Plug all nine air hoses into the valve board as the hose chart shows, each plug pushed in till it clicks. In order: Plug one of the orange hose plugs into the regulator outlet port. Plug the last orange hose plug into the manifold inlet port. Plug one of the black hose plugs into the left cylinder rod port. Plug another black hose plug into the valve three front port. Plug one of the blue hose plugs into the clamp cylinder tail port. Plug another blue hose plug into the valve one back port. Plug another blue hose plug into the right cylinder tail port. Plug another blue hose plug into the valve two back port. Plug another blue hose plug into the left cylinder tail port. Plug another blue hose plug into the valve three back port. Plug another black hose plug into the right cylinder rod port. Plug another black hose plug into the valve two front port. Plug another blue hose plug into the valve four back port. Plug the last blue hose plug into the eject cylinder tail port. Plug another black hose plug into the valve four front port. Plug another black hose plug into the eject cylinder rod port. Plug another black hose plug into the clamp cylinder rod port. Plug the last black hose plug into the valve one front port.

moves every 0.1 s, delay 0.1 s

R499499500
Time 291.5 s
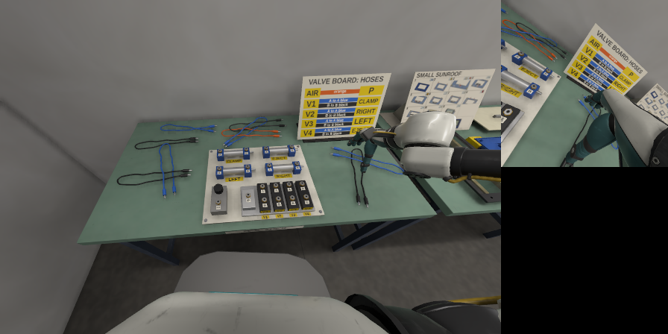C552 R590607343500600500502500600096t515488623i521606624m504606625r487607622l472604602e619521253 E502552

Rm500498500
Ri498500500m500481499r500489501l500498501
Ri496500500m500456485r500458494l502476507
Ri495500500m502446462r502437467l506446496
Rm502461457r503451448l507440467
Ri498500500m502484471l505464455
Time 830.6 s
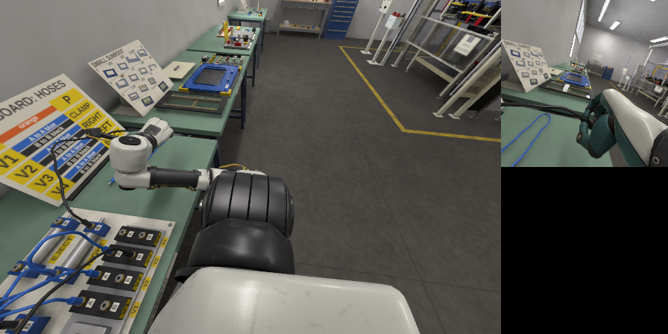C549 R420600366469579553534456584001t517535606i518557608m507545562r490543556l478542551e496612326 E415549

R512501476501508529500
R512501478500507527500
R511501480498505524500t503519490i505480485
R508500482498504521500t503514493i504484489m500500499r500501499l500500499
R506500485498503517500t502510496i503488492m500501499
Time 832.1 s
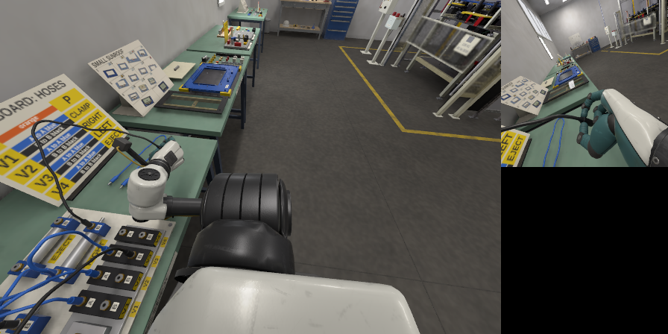C549 R427601352435548560565493576001t517534607i523556608m507545562r490543556l478542551e507623310 E415549

hold
hold
hold
B500501500
B498506500
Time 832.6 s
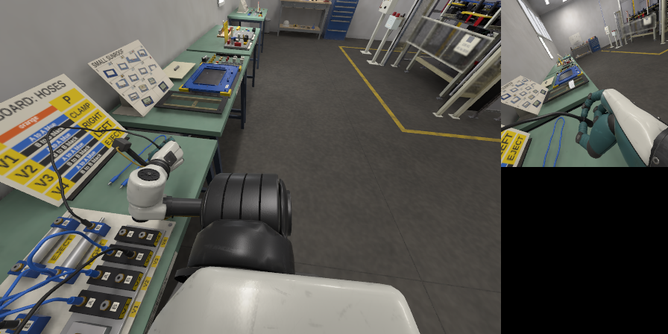C549 R427601352435548560565493576001t519534606i523556608m507545562r490543556l478542551e507623310 E415549

Rt504510496i498489492 B496514500
R500497496500500501500 B494523500
B492532500
Ri501491494 B490539500
B489545500
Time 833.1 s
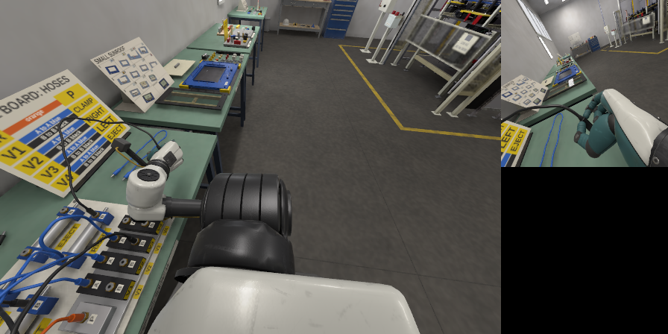C549 R427601351435548559565493576002t522533607i519556607m507545562r490543556l478542551e506624310 E415549

B487549499
B486552499
B486555500
Rt500510495i502491495 B486557500
B485556500
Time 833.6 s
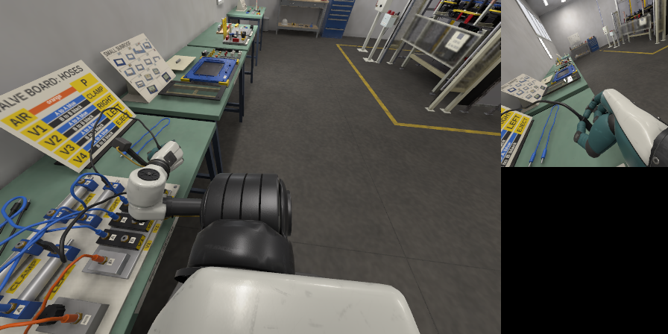C549 R426601352435547559565493576002t522534607i519556607m507545562r490543556l478542551e506624313 E415549

B485555500
B486552500
B488548499
B489543499
B490537500
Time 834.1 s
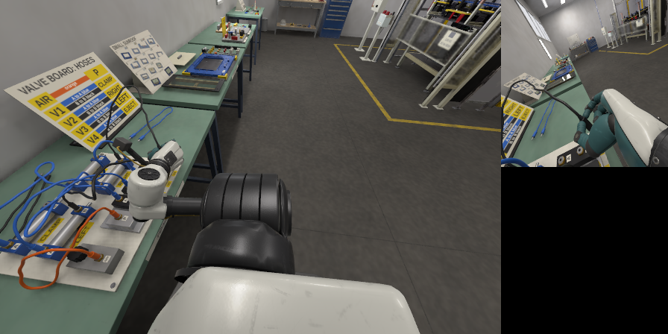C549 R426601353435547560565493576002t522534607i519556608m507545562r490543556l478542551e506623314 E415549

B492531500
Rt499510495i501490494 B495522500
B497513500
B498505500
hold
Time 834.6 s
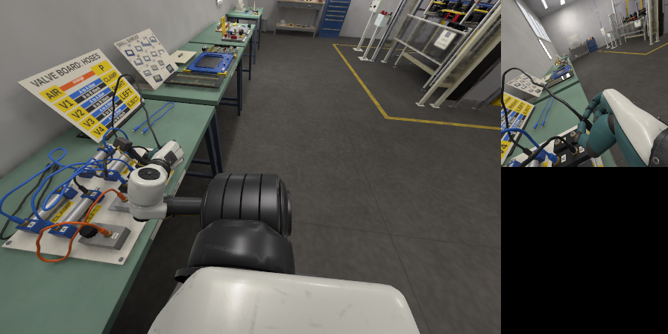C549 R426601353435547560565493576002t521534607i519556608m507545562r490543556l478542551e507623313 E415549

hold
hold
hold
hold
hold
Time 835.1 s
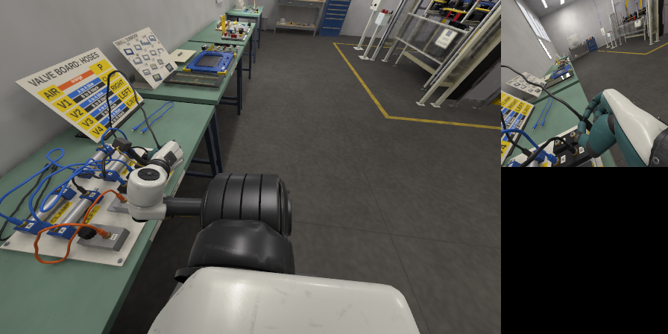C549 R427601352435548559565493576002t521534607i519556608m507545562r490543556l478542551e507623310 E415549

hold
hold
Rt498510495
hold
hold
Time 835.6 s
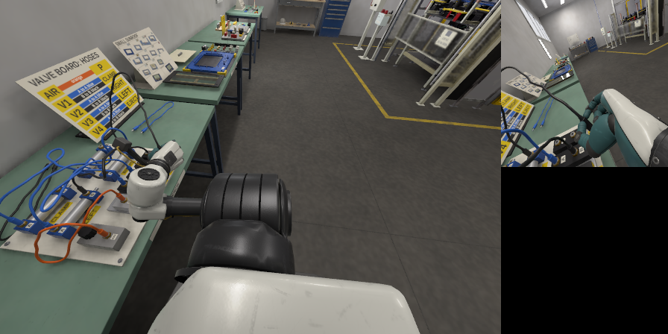C549 R427601352435548559565493576002t520534607i519556608m507545562r490543556l478542551e507623310 E415549

hold
hold
hold
hold
hold
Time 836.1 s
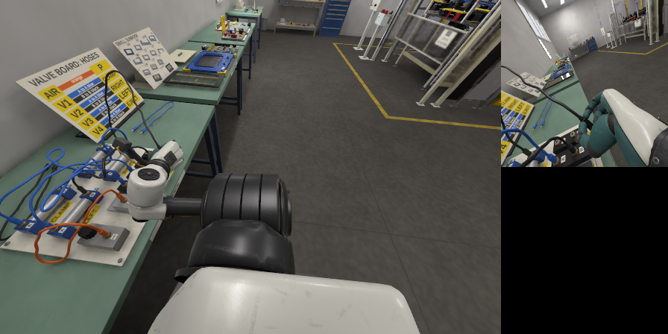C549 R427601352435548559565493576002t519534606i519556608m507545562r490543556l478542551e507623310 E415549

hold
hold
hold
hold
hold
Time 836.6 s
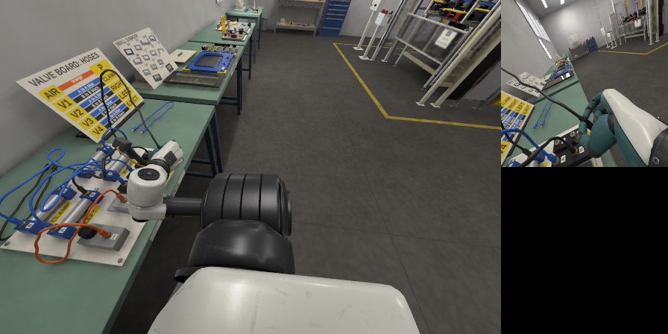C549 R427601352435547559565493576002t519534606i519556608m507545562r490543556l478542551e507623310 E415549

hold
hold
hold
hold
hold
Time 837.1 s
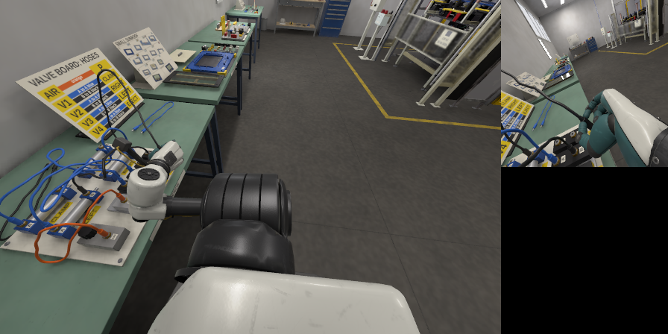C549 R427601352435547559565493576002t519534606i519556608m507545562r490543556l478542551e507623310 E415549

hold
hold
hold
hold
hold
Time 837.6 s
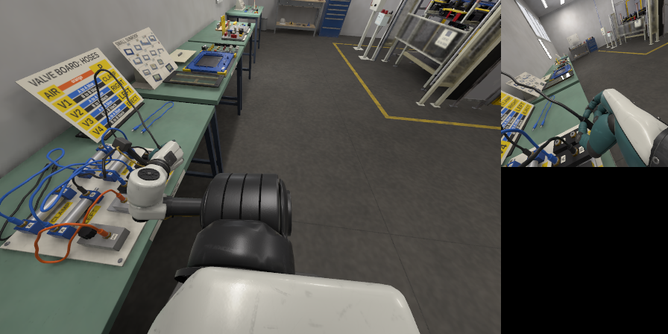C549 R427601352435547559565493576002t519534606i519556608m507545562r490543556l478542551e507623310 E415549

hold
hold
hold
hold
hold
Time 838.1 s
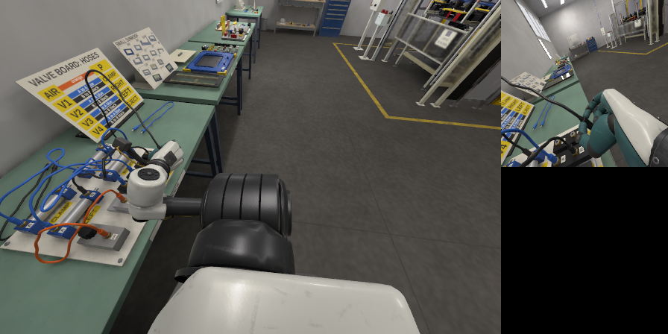C549 R427601352435547559565493576002t519534606i519556608m507545562r490543556l478542551e507623310 E415549

hold
hold
hold
hold
hold
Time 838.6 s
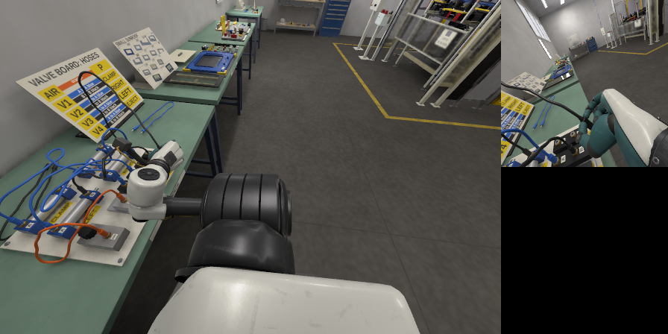C549 R427601352435547559565493576002t518534606i519556608m507545562r490543556l478542551e507623310 E415549

hold
hold
hold
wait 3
R495502498500499501500
R491507497500499502500
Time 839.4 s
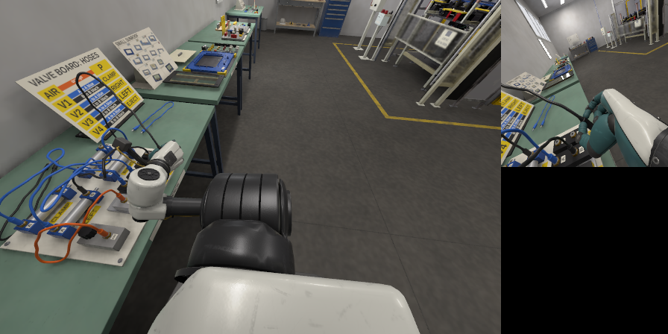C549 R426601352435547559565493576002t518534606i519556608m507545562r490543556l478542551e507623310 E415549

R487512497499499502500
R484515496499498503500
R480519495499497503500
R477522495498497502500
R476521495498498501500t500511495i503489493
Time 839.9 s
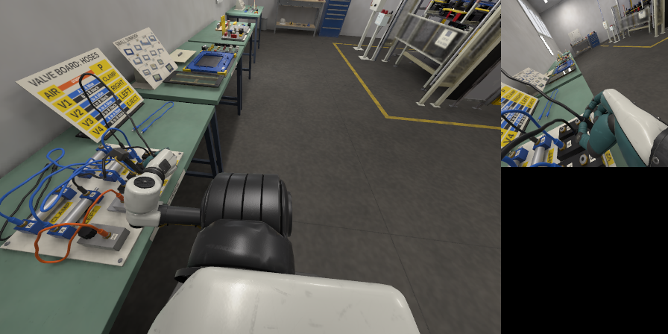C549 R418610351431546556562498578002t518534606i519556608m507545562r490543556l478542551e504627302 E415549

R475519495499498500500
R476514497499498500500t500510495
R478508499i494492495
R483503500t503509495
R487500500500499500500t504509496i495491494
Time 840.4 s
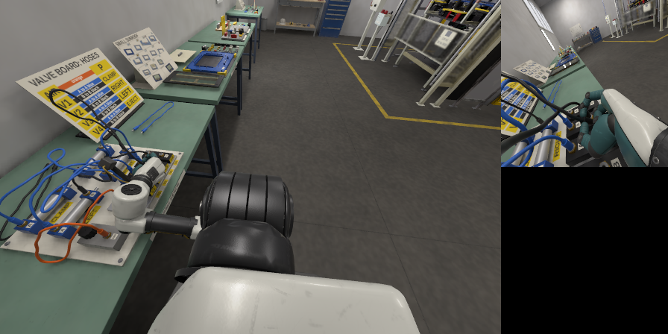C549 R405618349429547553560500580001t516535606i524556608m507545562r490543556l478542551e495630293 E415549

hold
R499499499
hold
hold
hold
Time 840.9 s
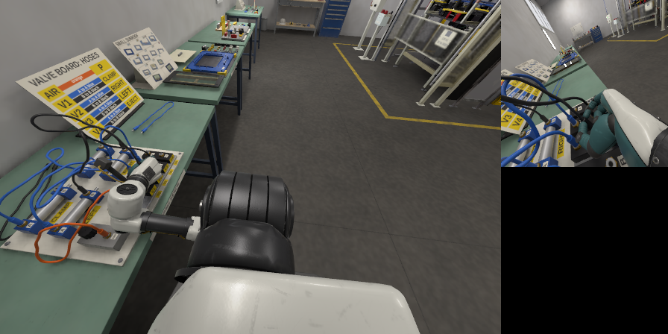C549 R403619350429547553560500580002t519534606i518557608m507545562r490543556l478542551e492630293 E415549

hold
hold
R501499499
hold
hold
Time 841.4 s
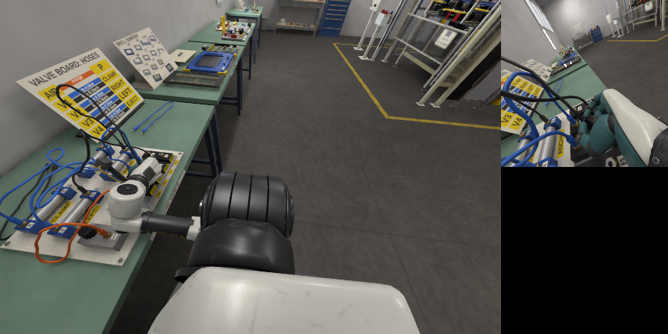C549 R403619350429547553560500580002t519534606i518557608m507545562r490543556l478542551e493630293 E415549

hold
hold
hold
hold
hold
